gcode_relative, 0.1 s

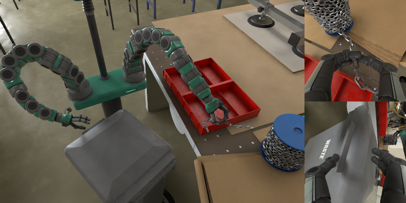R 396 -243 38, 32 81 -49, 32 40 86, 79, tips 0 -49 146, 12 48 147, -12 48 147. L 830 458 182, 67 34 -66, 31 -94 -17, 0, tips 0 12 131, 12 4 127, -12 -14 133. Camera 1377 -186 1144, -64 26 -72, 41 91 -3

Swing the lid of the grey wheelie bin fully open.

T1 G91 G1 X2.5 Y-0.7 Z-8.2 A0.0 B0.0 C0.0 S79.9
